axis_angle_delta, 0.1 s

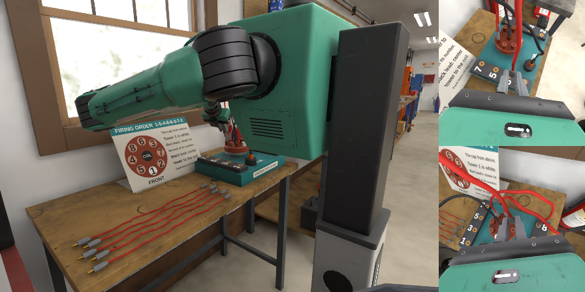R 531 -418 286, 61 34 -72, 50 -87 1, 14. L 448 -168 248, 21 -68 -71, -96 -26 -4, 14. Base. Camera -236 604 446, 66 -71 -26, -74 -67 -3

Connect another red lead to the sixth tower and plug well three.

right position: 0.9 0.7 -3.7; rotation: -0.56 -0.15 -0.82 0.1; gripper: 0.0
left position: 0.2 -1.5 -5.2; rotation: 0.48 -0.84 0.27 0.2; gripper: 0.0
base: 0.0 0.0 0.0
